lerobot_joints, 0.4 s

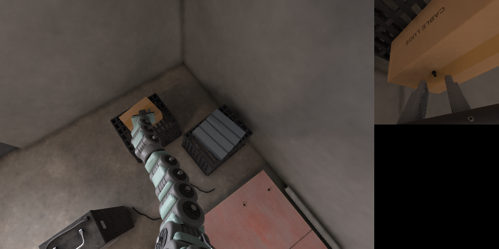R joints -44 7 20 10 6 -11 -132, 772 -5 269, 68 -17 -72, 24 97 0, 31. Torso joints 14. Base. Head -26 69. Camera 271 -24 1207, 33 -16 -93, -43 -90 0
{"j1.pos": -43.6, "j2.pos": 7.2, "j3.pos": 19.6, "j4.pos": 9.7, "j5.pos": 5.7, "j6.pos": -11.3, "j7.pos": -132.4, "grip.pos": 28, "t1.pos": 14.0, "forward.pos": 0.0, "left.pos": 0.0, "turn_left.pos": 0.0, "pan.pos": -25.7, "tilt.pos": 68.7}

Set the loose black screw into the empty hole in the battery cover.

{"j1.pos": -44.2, "j2.pos": 7.7, "j3.pos": 19.3, "j4.pos": 8.6, "j5.pos": 4.5, "j6.pos": -10.4, "j7.pos": -132.1, "grip.pos": 28, "t1.pos": 14.0, "forward.pos": 0.1, "left.pos": -0.1, "turn_left.pos": 0.0, "pan.pos": -25.7, "tilt.pos": 68.7}
